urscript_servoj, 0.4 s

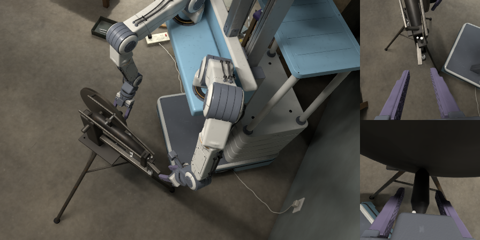R joints -29 88 108 -8 -45 -5, 621 32 607, 38 32 -87, 66 -75 0, 60. L joints 67 43 122 38 38 20, 483 420 863, 25 -40 -88, -85 -53 -1, 40. Torso joints 733. Camera 647 743 2004, -21 -41 -89, -97 23 12
servoj([-0.5051, 1.5394, 1.8766, -0.1437, -0.7901, -0.0869]) # right
rq_move(65) # right
servoj([1.1662, 0.7491, 2.1266, 0.6698, 0.6717, 0.3443]) # left
rq_move(129) # left
set_torso([0.733])

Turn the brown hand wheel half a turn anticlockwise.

servoj([-0.4701, 1.3866, 2.1490, -0.1512, -0.9071, -0.1254]) # right
